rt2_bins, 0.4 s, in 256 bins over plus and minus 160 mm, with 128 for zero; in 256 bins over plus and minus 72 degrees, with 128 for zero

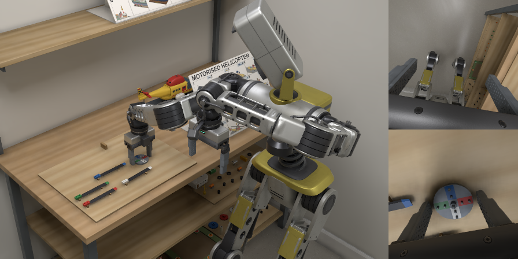R 268 -466 22, 0 0 -100, -100 4 0, 72. L 403 2 322, 0 0 -100, 0 -100 0, 110. Base. Camera 1305 817 1200, -61 -59 -54, -70 71 2

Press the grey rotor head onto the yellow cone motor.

0 128 128 128 128 128 128 182 128 128 128 128 128 128 0 128 128 128
